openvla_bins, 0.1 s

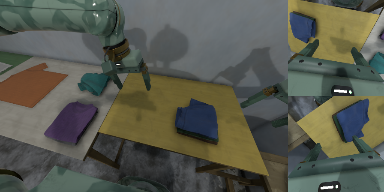R 393 60 346, -26 56 78, -82 -55 12, 102. L -39 -37 374, 24 65 72, -93 -6 36, 105. Base. Camera 1265, 0 -63 -77

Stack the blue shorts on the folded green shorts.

129 126 123 128 130 127 254 123 126 125 129 125 131 255 128 128 128
